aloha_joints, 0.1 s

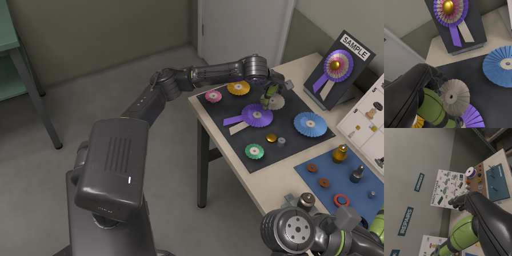R joints 135 51 -87 113 -124 94 -9, 510 -244 421, 95 31 -5, 28 -91 -31, 96, tips 15 -12 123, 21 106 124, 4 106 125, -13 107 122, -28 104 102. L joints 80 53 -59 87 49 -91 61, 594 382 68, 6 -4 -100, -81 -59 -2, 54, tips 14 0 124, 15 -94 125, 6 -44 72, -10 -41 64, -21 -39 58. Torso joints 224. Base. Camera 100 -394 965, 17 62 -77, 96 -27 -1
[1.397, 0.927, -1.036, 1.514, 0.857, -1.586, 1.061, 0.56, 0.014, 0.000, 0.124, 0.015, -0.094, 0.125, 0.006, -0.044, 0.072, -0.010, -0.041, 0.064, -0.021, -0.039, 0.058, 2.350, 0.895, -1.516, 1.967, -2.169, 1.634, -0.152, 1.00, 0.015, -0.012, 0.123, 0.021, 0.106, 0.124, 0.004, 0.106, 0.125, -0.013, 0.107, 0.122, -0.028, 0.104, 0.102, 0.224, 0.000, 0.000, 0.000]

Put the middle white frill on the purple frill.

[1.365, 0.995, -1.017, 1.663, 0.879, -1.655, 1.147, 0.52, 0.014, -0.002, 0.124, 0.015, -0.092, 0.125, 0.006, -0.044, 0.072, -0.010, -0.041, 0.064, -0.021, -0.039, 0.059, 2.348, 0.895, -1.517, 1.966, -2.170, 1.634, -0.152, 1.00, 0.015, -0.012, 0.123, 0.021, 0.106, 0.124, 0.004, 0.106, 0.125, -0.013, 0.107, 0.122, -0.028, 0.104, 0.102, 0.224, 0.000, 0.000, 0.000]
